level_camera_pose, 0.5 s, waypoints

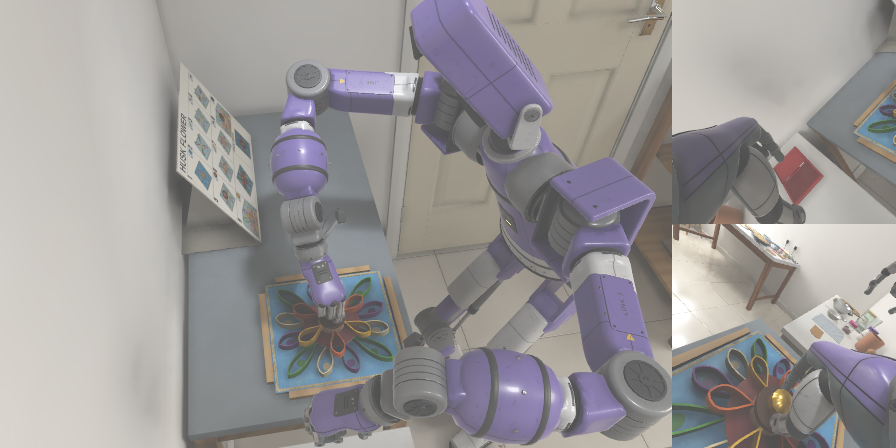R -15 1040 712, 0 100 0, 40 0 -92, 15, tips 14 26 124, 16 68 125, 7 44 66, -10 41 58. L -2 886 388, -1 100 -1, 100 0 -8, 41, tips 15 -8 124, 15 -85 125, 6 -43 74, -10 -41 66. Base. Camera 1106, 0 74 68, 100 1 0
R496760428500600500540500408015t500500500i500500500m500500500r500500500 L499722347499600499600500492041t500500500i500500500m500500500r500500500 B500500500

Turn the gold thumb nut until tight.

R496760428500600499525499403000t504506499i500494499m500501497r500502498 L499721347499600499600501492041m500500499 B499500500
